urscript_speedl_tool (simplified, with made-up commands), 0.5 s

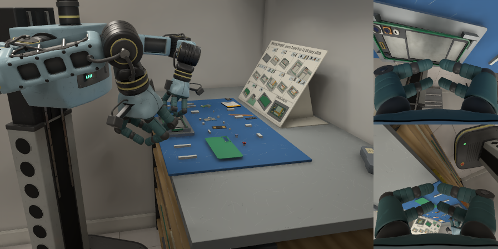R -80 262 637, 15 94 31, -91 0 42, 4, tips 19 -10 109, 19 10 109, -19 9 109, -19 -10 109. L -61 346 1051, -30 95 -12, 36 0 -93, 9, tips 19 13 108, 19 -12 108, -19 -12 108, -19 12 108. Base. Camera 401, 0 33 94, 100 1 0

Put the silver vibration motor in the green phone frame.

right: speedl(in_tool([0.000, 0.000, 0.000, 0.00, 0.00, 0.00]), a=5)
right: rq_move(246)
right: set_thumb([0.000, 0.000, 0.000])
right: set_index([0.000, 0.000, 0.000])
right: set_middle([0.000, 0.000, 0.000])
right: set_ring([0.000, 0.000, 0.000])
left: speedl(in_tool([0.117, 0.132, -0.040, -0.23, 0.00, -0.66]), a=5)
left: rq_move(238)
left: set_thumb([0.000, 0.001, 0.000])
left: set_index([0.000, 0.001, 0.000])
left: set_middle([0.000, 0.000, 0.000])
left: set_ring([0.000, 0.000, 0.000])
set_base([0.000, 0.000, 0.000])
